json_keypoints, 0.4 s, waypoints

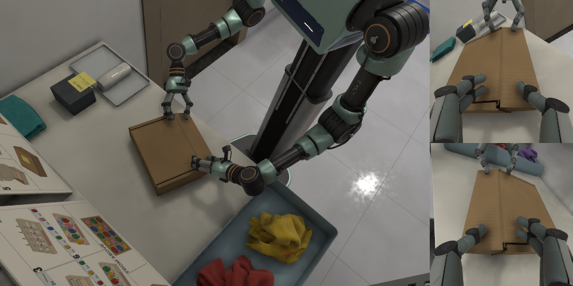R 415 -104 88, 31 77 -56, 89 -4 45, 51, tips 0 -34 145, 12 34 147, -12 33 147. L 419 99 88, 25 -79 -56, -90 3 -44, 51, tips 0 35 145, 12 -33 146, -12 -34 147. Base. Camera 738 513 1080, -34 -39 -86, -87 48 12
{"right": {"points": [378.0, -196.3, 155.0, 383.6, -102.5, 72.4, 446.8, -105.0, 104.1], "thumb": [0.0, -34.4, 145.4], "index": [11.5, 33.6, 146.6], "middle": [-11.5, 33.3, 146.8]}, "left": {"points": [388.3, 194.0, 155.1, 386.7, 100.3, 72.0, 450.7, 98.4, 103.7], "thumb": [0.0, 34.8, 145.3], "index": [11.5, -33.5, 146.1], "middle": [-11.5, -33.9, 146.5]}, "base": [0.0, 0.0, 0.000]}

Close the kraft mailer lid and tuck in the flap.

{"right": {"points": [377.8, -197.0, 153.8, 382.6, -103.6, 70.2, 447.5, -106.0, 103.0], "thumb": [0.0, -37.4, 145.4], "index": [11.5, 33.8, 146.6], "middle": [-11.5, 33.6, 146.9]}, "left": {"points": [388.6, 193.8, 160.3, 387.2, 100.3, 77.0, 451.6, 98.4, 109.2], "thumb": [0.0, 35.8, 146.3], "index": [11.5, -33.7, 146.2], "middle": [-11.5, -34.2, 146.5]}, "base": [0.3, 0.1, -0.001]}
